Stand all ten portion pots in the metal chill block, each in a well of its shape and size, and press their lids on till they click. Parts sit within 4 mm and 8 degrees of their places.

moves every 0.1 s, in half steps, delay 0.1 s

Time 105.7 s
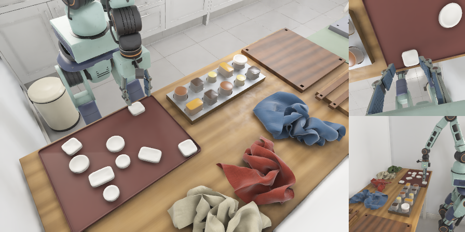C551 R469653389499600501420500440068e454505429

R495528497e517514479
R499512502
hold
R500500500
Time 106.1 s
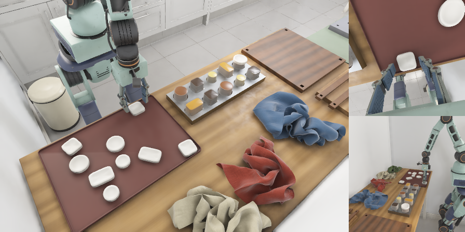C551 R469656389499600500420499440068e457507426

hold
R501500498500502500495
R501506498
R500514500
R500522500
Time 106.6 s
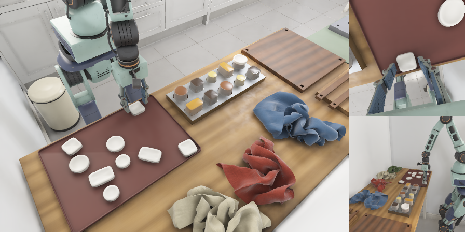C551 R469658389499600500419499441063e457508424

R500524500
R500516500
hold
hold
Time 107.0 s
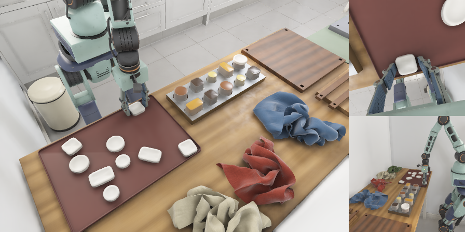C551 R469661389499600500419499441063e459510421

hold
R502500501500500500460
R500500500500500500460
R500500500500500500460
R500500500500500500460
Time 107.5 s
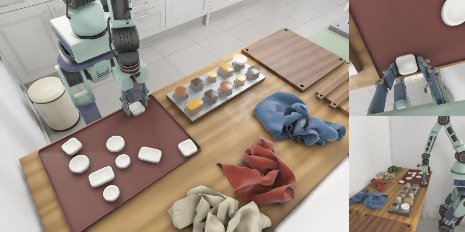C551 R469661389499600500419499441051e459510421

R499500502500498500490
R499500502500498500490
R500496500500500500490
R504474500
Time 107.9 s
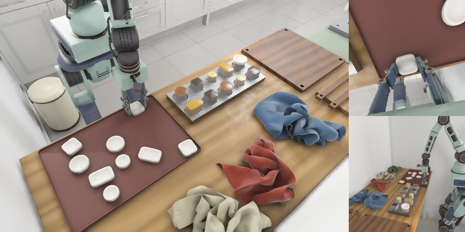C551 R469660389499600500420499440051e459510422

R512450504
R530430511
R555426520
R578436528
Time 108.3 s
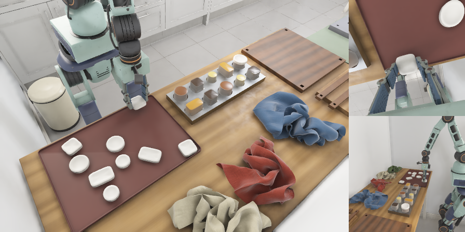C551 R474649391499600500420499440051e454503434

R593456533
R602474537
R602486537
R604494538
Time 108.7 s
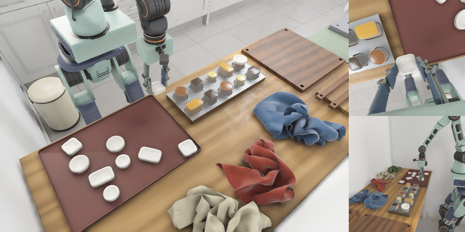C551 R494640398498600499420498441051e458504441

R603498540
R603500540
R604500538
R604502538
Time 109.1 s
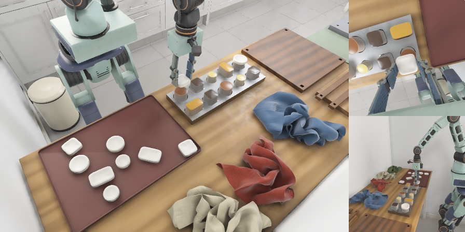C551 R520639407498600499419498441051e469509444

R602502537
R604500538
R604500538e553540520
R602500537e553542520
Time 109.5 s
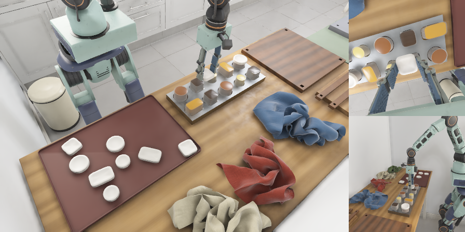C551 R543639416498600499419498441051e481517448

R604500538e553548515
R604502538e554552513
R602502537501498498500e552558512
R602504537
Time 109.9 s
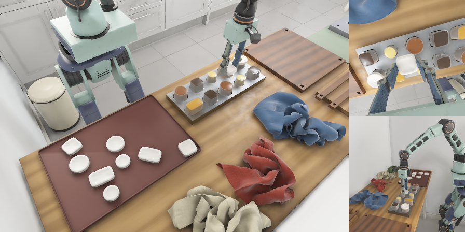C551 R563639423498600499420498441051e494529451

R599506538
R592512535
R580518529
R547522517
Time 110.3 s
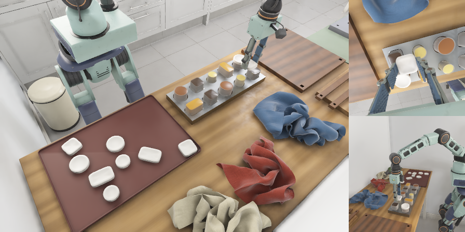C551 R583641431497600499420498440051e505548452

R516520504
R501510498
hold
hold
